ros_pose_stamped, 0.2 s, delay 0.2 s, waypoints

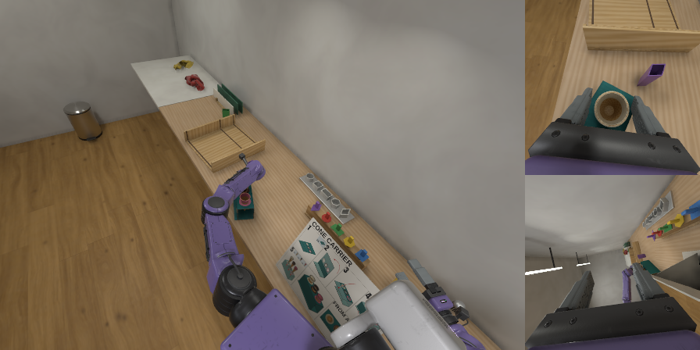R 486 -59 374, 54 84 -6, -5 -4 -100, 70. L 545 747 123, 18 63 -75, 95 -30 -2, 70. Base. Camera -75 64 1065, 53 46 -71, 71 -70 7
right_pose: {position: {x: 0.4863, y: -0.0589, z: 0.3744}, orientation: {x: -0.695, y: 0.211, z: -0.188, w: 0.661}}
right_gripper: {position: 0.0699}
left_pose: {position: {x: 0.5451, y: 0.7466, z: 0.1231}, orientation: {x: -0.758, y: -0.549, z: -0.278, w: 0.217}}
left_gripper: {position: 0.0700}
base: {forward: 0.0000, left: 0.0000, turn_left: 0.000}

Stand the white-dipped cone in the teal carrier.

right_pose: {position: {x: 0.4859, y: -0.0582, z: 0.3736}, orientation: {x: -0.698, y: 0.210, z: -0.187, w: 0.658}}
right_gripper: {position: 0.0690}
left_pose: {position: {x: 0.5407, y: 0.7331, z: 0.1471}, orientation: {x: -0.758, y: -0.549, z: -0.278, w: 0.217}}
